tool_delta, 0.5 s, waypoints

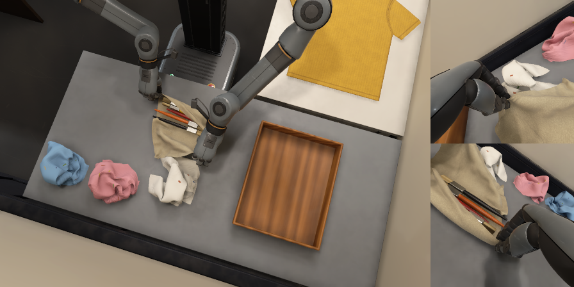R -213 1136 423, 13 99 -4, -31 0 -95, 0, tips 16 39 124, 24 50 125, 6 48 125, -13 47 121. L -62 1066 177, -22 96 -15, 28 21 94, 0, tips 16 -39 124, 24 -51 125, 6 -47 125, -13 -48 121. Base. Camera 1165, 0 98 20, 100 0 0

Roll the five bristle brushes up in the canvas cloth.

R502512480496499499500t505530487i499483492m500491495r500501500 L500500500t504471487i498518491m500508496r500500500 B500500500
